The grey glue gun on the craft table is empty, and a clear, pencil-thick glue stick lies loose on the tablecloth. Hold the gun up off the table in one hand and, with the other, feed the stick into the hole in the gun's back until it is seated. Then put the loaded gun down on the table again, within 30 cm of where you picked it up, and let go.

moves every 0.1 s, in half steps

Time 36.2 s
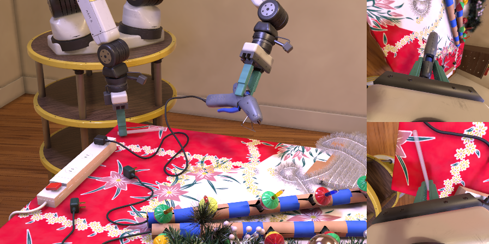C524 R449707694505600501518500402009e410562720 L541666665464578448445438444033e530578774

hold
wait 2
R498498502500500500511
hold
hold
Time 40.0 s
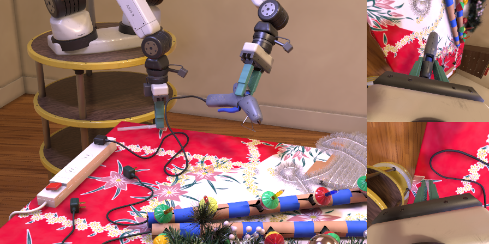C524 R479701699501600500520500402009e430565726 L541666666464578448445437444033e530578774

R514414503497488486500
R523420506498480482500
R531436505498476478500
R533450505498476474500
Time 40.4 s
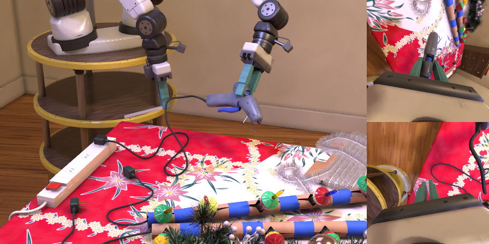C524 R485685700516599499534493406009e420555729 L541666666464578448445437444033e530578774

R533456507498476474500
R533460509498476474500
R533460509496476474500
R531458507496476474500
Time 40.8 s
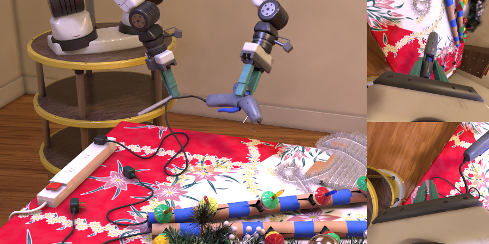C524 R492676702534594501548483414009e409553727 L541666665464578448445437444033e530578774

R533458507498474474500
R533458509498474474500
R531458509497476472500
R531456509497476472500
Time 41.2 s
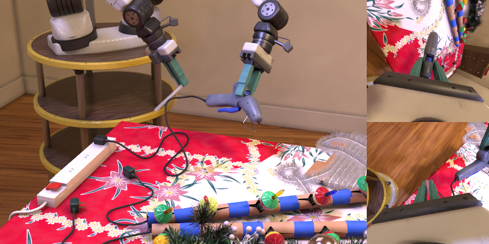C524 R499667703551586507559471425009e397557722 L541666666464578448445438444033e530578774

R531456509498476474500
R531456511496476474500
R531456511496476474500
R531456511498474474500
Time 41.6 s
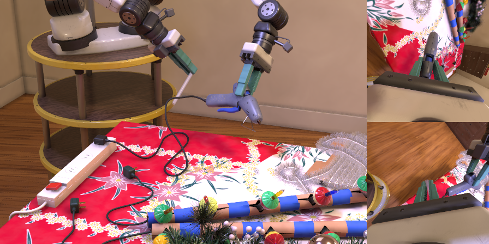C524 R506657705564575515565457438009e387566715 L541666666464578448445438444033e530578774

R531456511498474474500
R529456509498476474500
R529456511498476474500
R529456511496476474500
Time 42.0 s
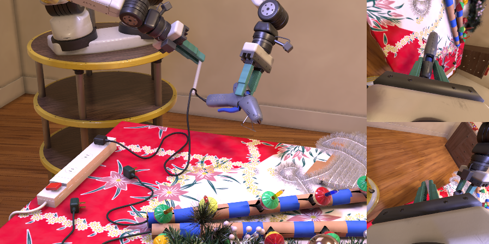C524 R513648707573563526566443451009e380579708 L541666666464578448445438445033e530578774

R531456513495474472500
R530456515497474472500
R529456511498474474500
R531460509498476474500
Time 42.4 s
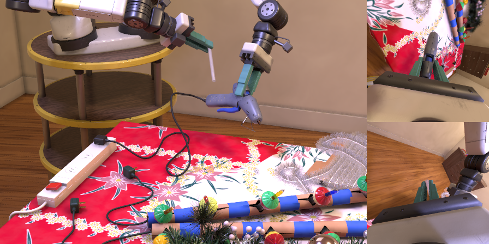C524 R520639709578549539562429466009e381595703 L541666665464578448445438444033e530578774

R535468509498478476500
R543490506498484482500
R550510499499488488500
R541518490
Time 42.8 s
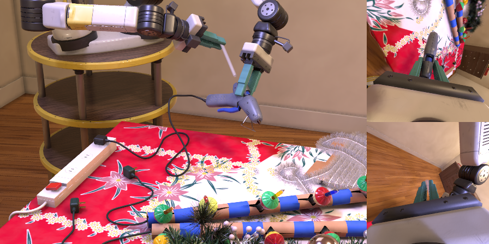C524 R530638709578540548557422473009e390608700 L541666665464578448445438444033e530578774

R523518484
R507510489
hold
hold
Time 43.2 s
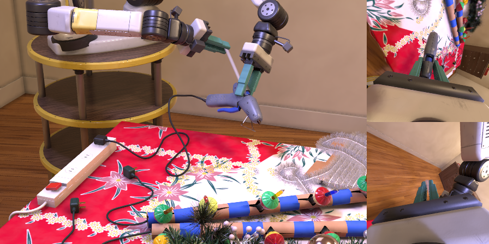C524 R532640707578540548557422473009e394611700 L541666666464578448445438444033e530578774

hold
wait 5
R500498498
R501500494
R503500492
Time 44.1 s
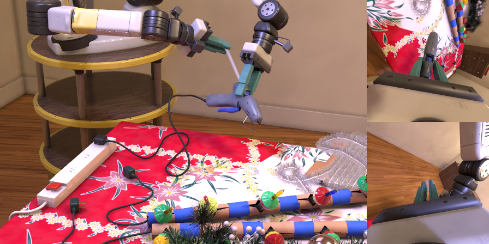C524 R532640706578540548557422473009e394611700 L541666665464578448445438444033e530578774

R501500494
R502500496
R500502498
hold
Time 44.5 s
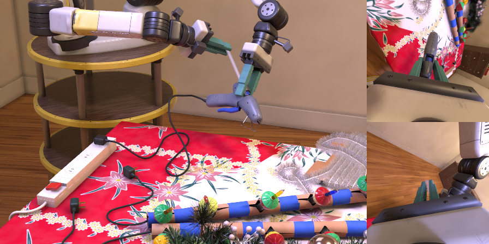C524 R533641705578540548557422473009e395612700 L541666665464578448445438444033e530578774

hold
hold
R500498500
R500500498
R500502498
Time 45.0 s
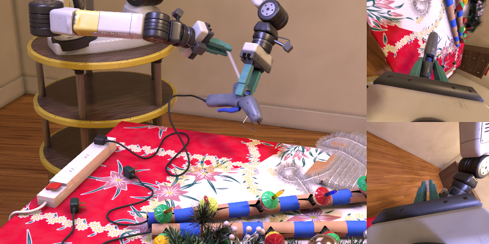C524 R533641704578540548557422473009e396612700 L541666665464578448445438444033e530578774

R500502496
R500502496
R500500496
hold
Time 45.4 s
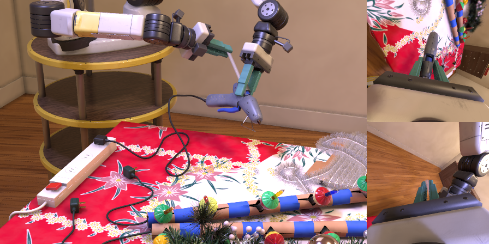C524 R533642703578540548557422473009e397613700 L541666665464578448445438444033e530578774

hold
hold
R499504494
R503508486
R506512479
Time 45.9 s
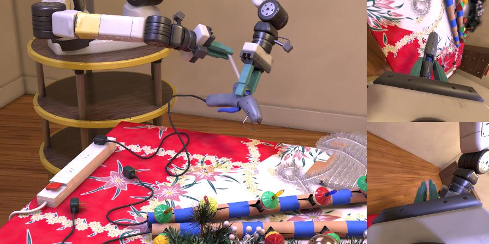C524 R534643701578540548557422473009e398614700 L541666665464578448445438444033e530578774

R506512477
R506512477
R506512477
R506510479
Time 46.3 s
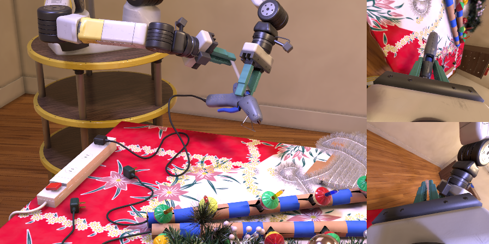C524 R536646695578540548557422473009e402617700 L541666665464578448445438444033e530578774

R505508484
R503506490
R501504492
hold
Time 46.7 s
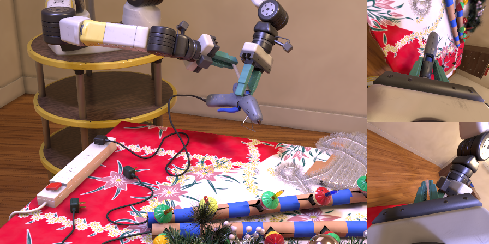C524 R537648693578540548557422473009e405618700 L541666665464578448445438444033e530578774

hold
R498498502
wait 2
R498500500
R500500496
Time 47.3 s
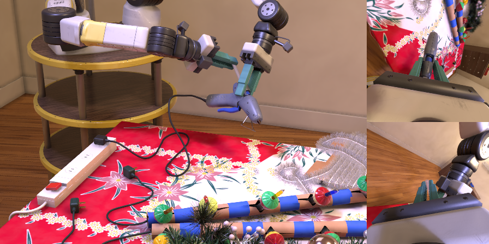C524 R537648692578540548557422473009e405618701 L541666665464578448445438444033e530578774

R500502496
R500502496
R500502496
R500500496
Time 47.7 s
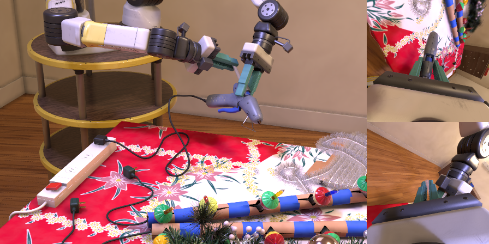C524 R537649691578540548557422473009e406619701 L541666665464578448445438444033e530578774

R500500496
hold
hold
R498498502
R497494506
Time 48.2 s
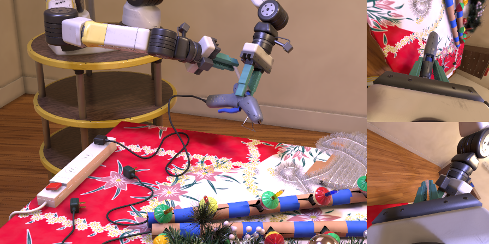C524 R537649691578540548557422473009e406619701 L541666665464578448445438444033e530578774

R497494506498500498500
hold
R498498500
R500500498
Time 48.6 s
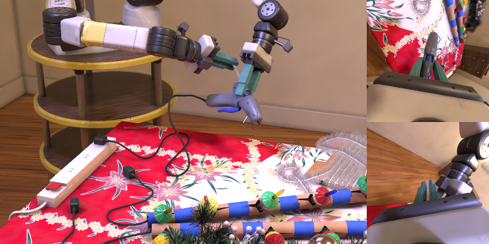C524 R537648691578540548556422474009e405619701 L541666666464578448445438444033e530578774

R500502496
R500502496
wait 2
R498500500
hold
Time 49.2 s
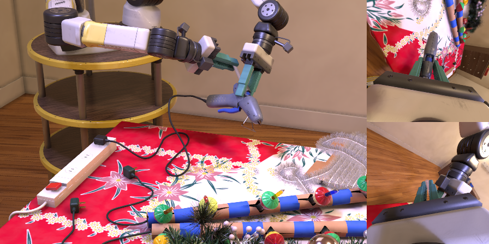C524 R537648691578540548556422474009e406619701 L541666665464578448445438444033e530578774

R498500502
hold
R498500500
hold
R500500498
R500500496
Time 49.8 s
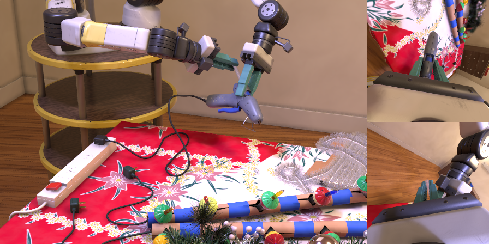C524 R537648691578540548556422474009e406619701 L541666665464578448445438444033e530578774

hold
hold
hold
R498500500
R496498504
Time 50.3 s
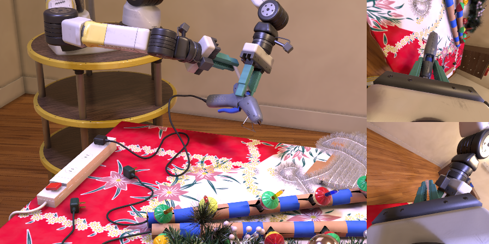C524 R537649691578540548556422474009e406619701 L541666665464578448445438444033e530578774

R496496504
R497496506
hold
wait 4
R498500500
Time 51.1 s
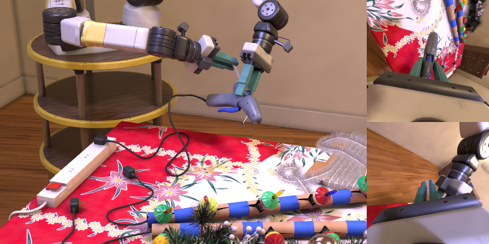C524 R537648692578540548556422474009e405619701 L541666665464578448445438444033e530578774

R498500498
R500500498
R500500498
hold
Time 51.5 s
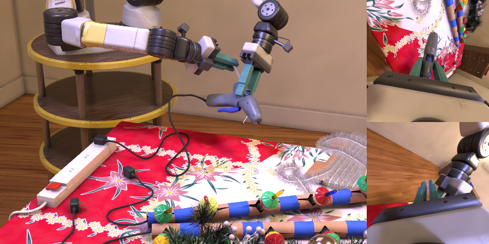C524 R537649691578540548556422474009e406619701 L541666665464578448445438444033e530578774

hold
hold
R500502496
R501504490
R503506490
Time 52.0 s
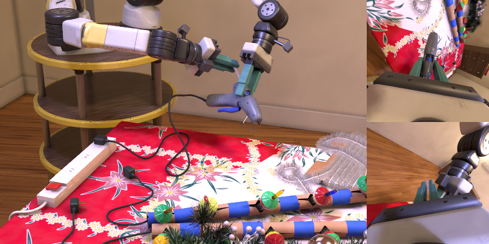C524 R537649690578540548556422474009e407620701 L541666665464578448445438444033e530578774

R501504490
R501504490
R501504492
R501504492
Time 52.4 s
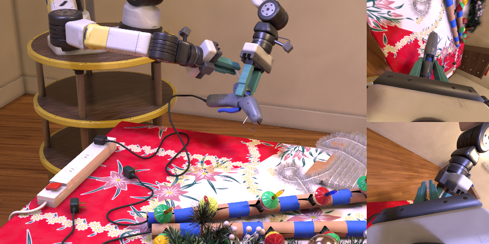C524 R538651688578540548556422474009e410620701 L541666665464578448445438444033e530578774

R501506492
R501506490
R501504490
R501504490
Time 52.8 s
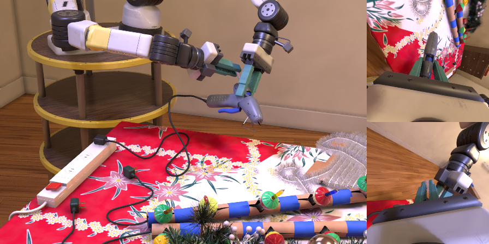C524 R539651686578540549556422474009e412621702 L541666665464578448445438444033e530578774

R501506490
hold
R499504492
hold
hold
